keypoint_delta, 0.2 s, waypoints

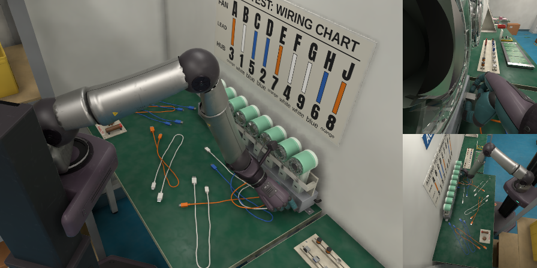R 288 880 691, 53 80 29, 48 1 -88, 13, tips 16 27 107, 18 65 108, 7 45 64, -10 43 56, -22 41 51. Base. Camera 901, 1 66 75, 100 -1 0

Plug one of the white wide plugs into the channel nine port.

R500500500497500503502500495t501497499i499504499m500500506r500498507l501498506 B500500500
